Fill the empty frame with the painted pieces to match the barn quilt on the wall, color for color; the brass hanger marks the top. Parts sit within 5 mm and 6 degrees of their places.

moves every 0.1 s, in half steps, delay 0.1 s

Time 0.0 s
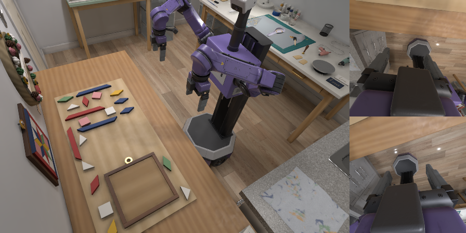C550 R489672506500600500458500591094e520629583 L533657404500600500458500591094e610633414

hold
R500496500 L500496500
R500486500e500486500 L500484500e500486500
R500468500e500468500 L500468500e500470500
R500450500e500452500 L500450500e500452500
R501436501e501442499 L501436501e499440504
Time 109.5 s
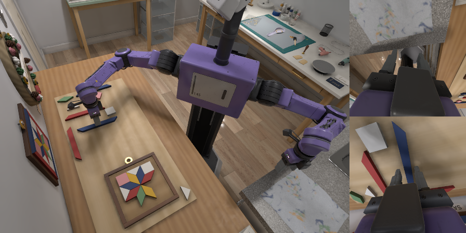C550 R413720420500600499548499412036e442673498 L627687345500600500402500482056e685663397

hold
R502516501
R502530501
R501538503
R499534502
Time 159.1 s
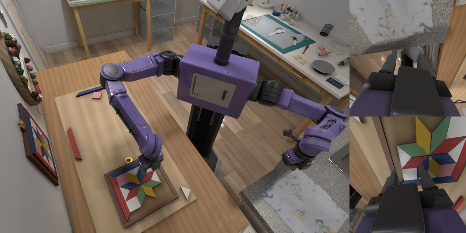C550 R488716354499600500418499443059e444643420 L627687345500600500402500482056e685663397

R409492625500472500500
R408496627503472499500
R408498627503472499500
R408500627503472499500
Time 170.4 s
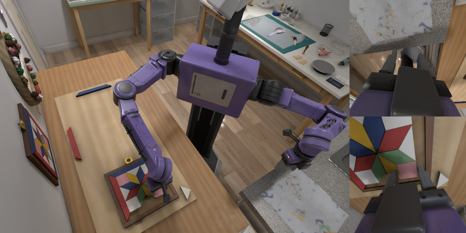C550 R499723332500600500586500551054e459651404 L627687345500600500402500482056e685662397

R550456502500504500500
R581468501500504500500
R606482500500506500500
R620498500500506500500
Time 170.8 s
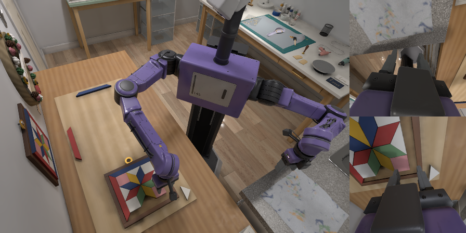C550 R507716333500600500587500549047e461648403 L627687345500600500402500482056e685662397

R623508502500506500500
R607520503
R588528502500504500500
R555524502
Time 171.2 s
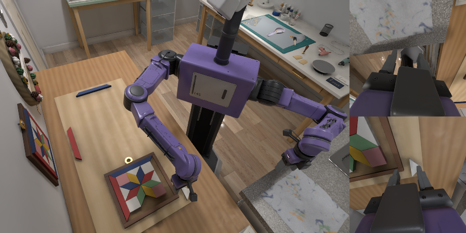C550 R525717333500600500589500546047e471649397 L627687345500600500402500482056e685662397

hold
hold
hold
hold
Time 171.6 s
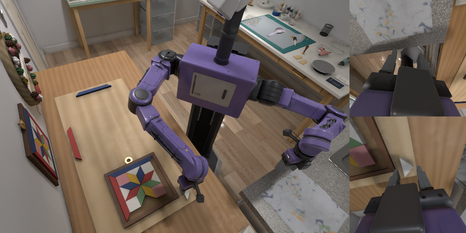C550 R530720333500600500589500545047e476650395 L627687345500600500402500482056e685662397

hold
R501516498498502499500
R501530498
R500538500
R500534500
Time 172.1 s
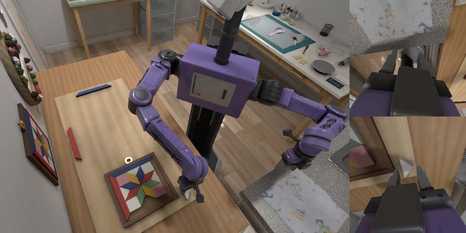C550 R530721333500600500589500545047e476652395 L627687345500600500402500482056e685662397

R500524500
hold
hold
R500500500500500500460
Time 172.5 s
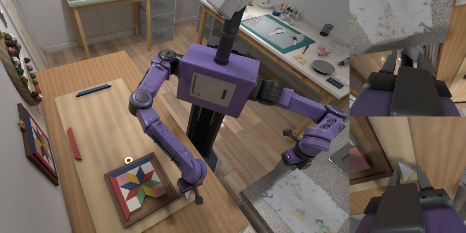C550 R530726333500600499590500545047e476654395 L627687345500600500402500482056e685662397

R500500500500500500460
R500500500500500500460
R500500500500500500490
R500500500500500500490
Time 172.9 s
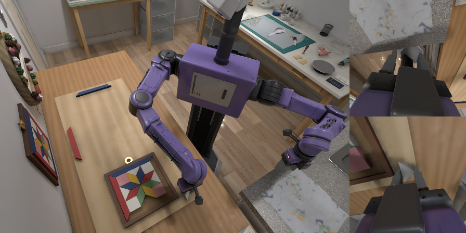C550 R530726332500600499590500545033e476654395 L627687345500600500402500482056e685662397

R499498502500500500490
hold
hold
R500500500
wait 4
R500480500e498498499
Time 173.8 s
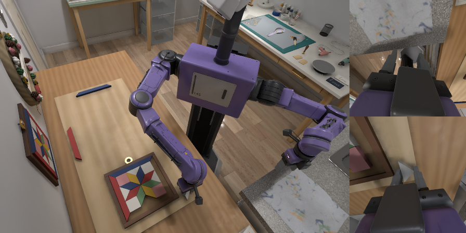C550 R530726333500600499590500545033e476654395 L627687345500600500402500482056e685662397

R500460500500498500500
R500436500500484500500
R500426500500464500500
R499442502502428501500
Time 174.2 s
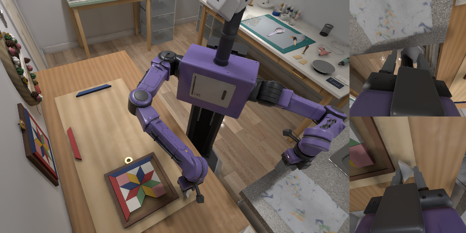C550 R530720332500600499588500548033e476652395 L627687345500600500402500482056e685663396

R499466502502396501500
R499488502502374501500
R496498498501368498500
R480502495501390498500
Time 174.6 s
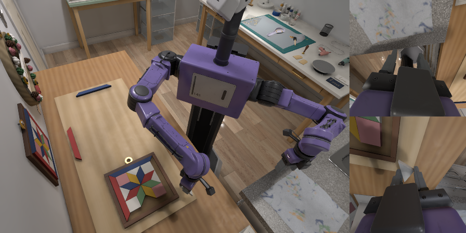C550 R530714333500600500552500586033e476647395 L627687345500600500402500482056e685663396

R458504491501416498500
R430508484500438500500
R411510482500448500500
R398512477500452500500
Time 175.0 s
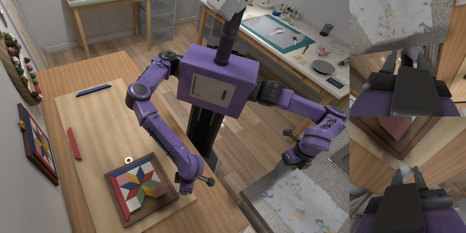C550 R524715331501600501507499600033e474646396 L627687345500600500402500482056e685663396

R393514477500454500500
R391514477500454500500
R393514477499454502500
R391514477499454502500
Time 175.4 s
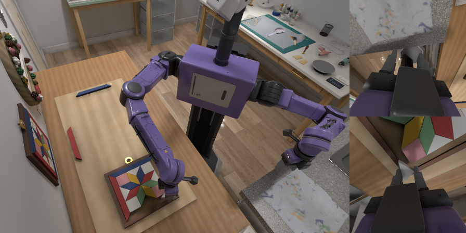C550 R507717328501600501482499598033e468646399 L627687345500600500402500482056e685663396

R394512476499454502500
R408512480500456500500
R426510482500460500500
R454506489500472500500
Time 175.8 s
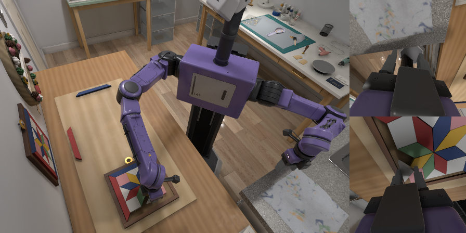C550 R492719324500600501458499591033e465647401 L627687345500600500402500482056e685663396

R476502495
hold
hold
hold
R500500500
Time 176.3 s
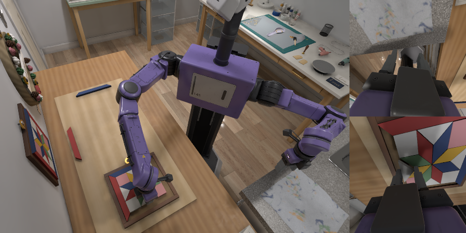C550 R487720323500600501450499587033e464647401 L627687345500600500402500482056e685663396

R500502500
R500508500
R502514501500498500500
R501518503
R499518502
R498516504
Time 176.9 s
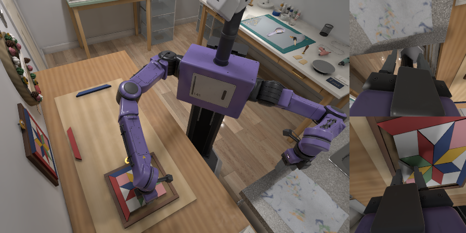C550 R487721323500600501449499586033e464648401 L627687345500600500402500482056e685663396

hold
R499506502
R500502500500500500510
R500500500500500500507
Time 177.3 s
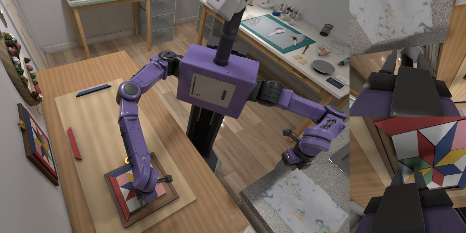C550 R487723323500600501449499586033e464649401 L627687345500600500402500482056e685663396

R500500500
hold
hold
hold
R500480500
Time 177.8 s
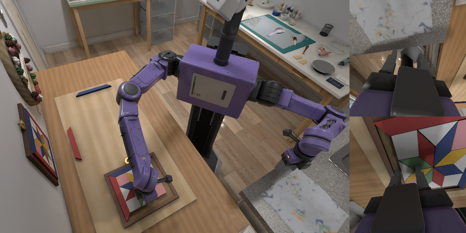C550 R487724323500600501449499586040e464649401 L627687345500600500402500482056e685663396

R496462503500502500496
R477450516500516500500
R450454534500532500500
R419466554500546500500
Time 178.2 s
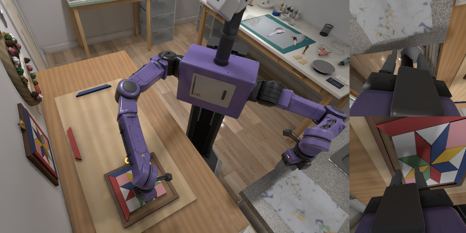C550 R486718324500600501452499588036e463647402 L627687345500600500402500482056e685663396

R395478570500552500500
R382486579500554500500
R378492583500554500500
R377494585501554498500
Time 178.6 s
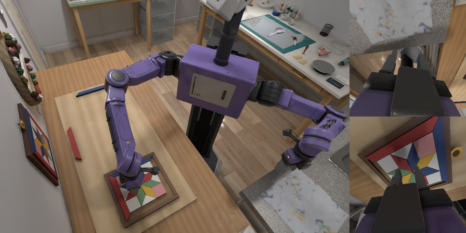C550 R470715335500600500478500597036e451643412 L627687345500600500402500482056e685663396

R377498585501554498500
R374500586501554498500e439504599
R375500584502554501500e448510595
R375500584502554501500
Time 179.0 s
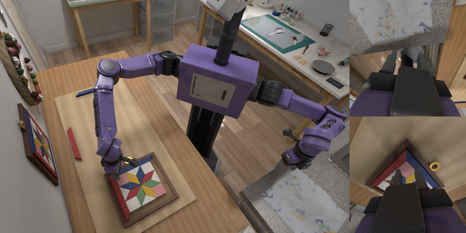C550 R451714348501600500507500600036e440642427 L627687345500600500402500482056e685663396

R377500585502554501500
R377502585502554501500
R377502585502554501500
R375502584500554500500
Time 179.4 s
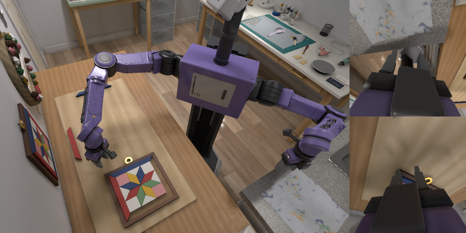C550 R432714361500600500535500594036e433644442 L627687345500600500402500482056e685663397

R375502584500554500500
R374504586500554500500
R377506585502554501500
R375510584502554501500
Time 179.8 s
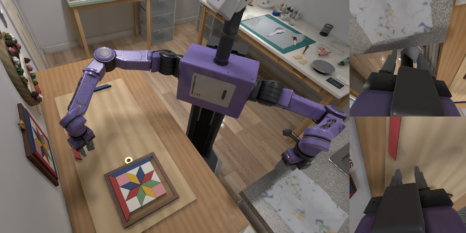C550 R413715374501600500560500580036e430646453 L627687345500600500402500482056e685663397

R380516582502552501500
R395524571500550500500
R417528558500544500500
R446524538500532500500
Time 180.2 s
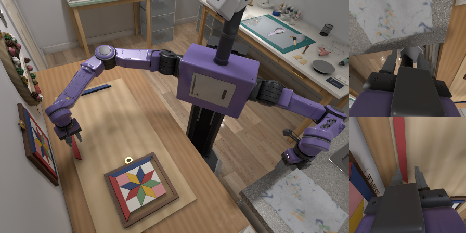C550 R395717386501600500580499560036e430647460 L627687345500600500402500482056e685663397

hold
hold
hold
hold
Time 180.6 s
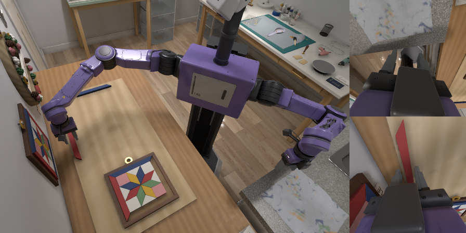C550 R390720389501600500586499551036e429648461 L627687345500600500402500482056e685663397

hold
R498516499
R499530497
R501538498
R501534498
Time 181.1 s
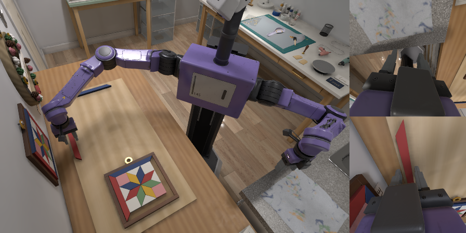C550 R390721389501600500586499551036e429649461 L627687345500600500402500482056e685663397

R501524498
R500512500
hold
R500500500500502500464
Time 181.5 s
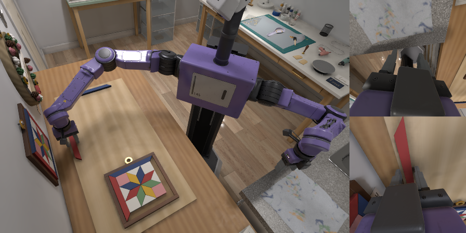C550 R390726389501600500586499551036e429650460 L627687345500600500402500482056e685663397

hold
hold
hold
hold
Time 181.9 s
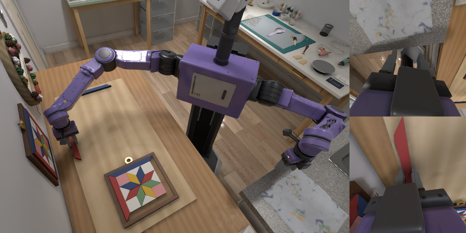C550 R390726389501600500586499550022e429650460 L627687345500600500402500482056e685663397

hold
R500480500
R504460500
R527444491
R555440482
R591452468
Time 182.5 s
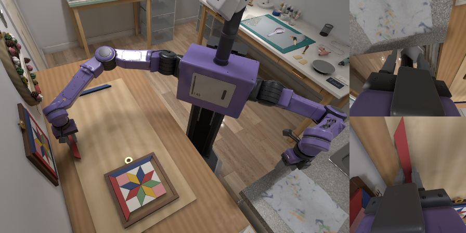C550 R390722389501600500586499550022e429649461 L627687345500600500402500482056e685663397

R617464461
R633478453e500498500
R639486451
R642494451
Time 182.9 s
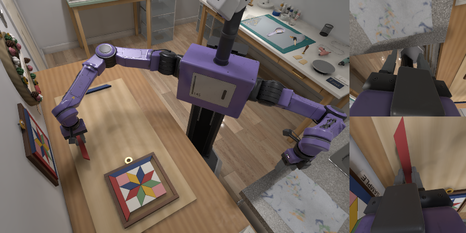C550 R406715383500600500587500550022e430647463 L627687345500600500402500482056e685662397

R642496451
R643498451
R643500451
R643500451
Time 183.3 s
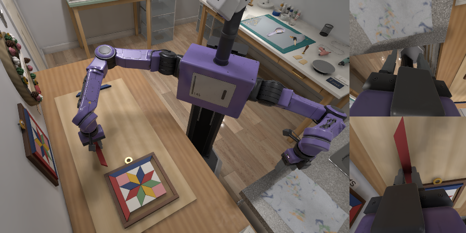C550 R428714376500600500587500550022e430646458 L627687345500600500402500482056e685662397

R641500450
R641500450
R641500450e519500418
R642502453
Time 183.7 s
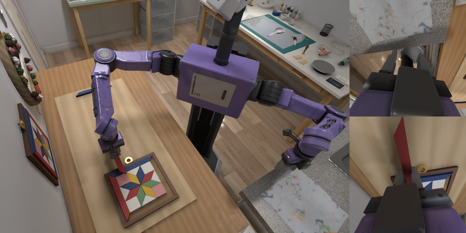C550 R449714368500600500587500550022e431644448 L627687345500600500402500482056e685663397

R641504452
R641506452
R641506450
R641510450
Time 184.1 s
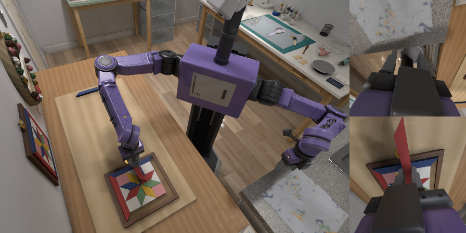C550 R471715360500600500587499550022e436645435 L627687345500600500402500482056e685662397

R639514451
R622522459
R596526466
R561524479
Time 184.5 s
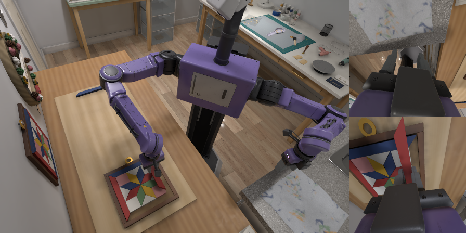C550 R493717353500600500587499550022e444645419 L627687345500600500402500482056e685662397

hold
hold
hold
hold
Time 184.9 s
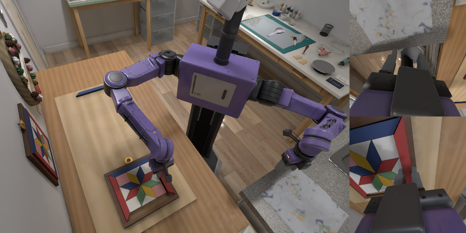C550 R500720350501600500587499550022e449647414 L627687345500600500402500482056e685662397

hold
R499506502
R497512501
R495516502
R492514503
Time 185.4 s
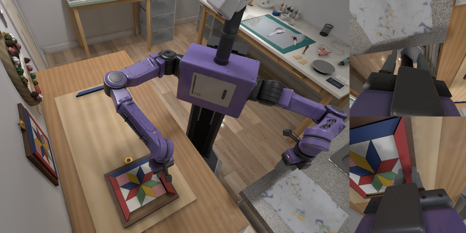C550 R500721350501600500586499550022e449647414 L627687345500600500402500482056e685662397

R493510501
hold
R500506500
R500508500
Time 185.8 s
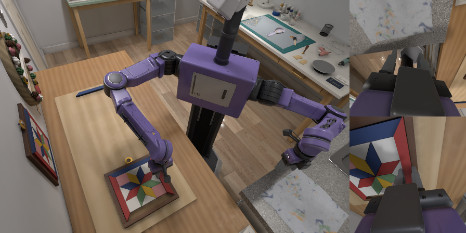C550 R499723350501600500587499550022e448648414 L627687345500600500402500482056e685662397

hold
hold
hold
hold
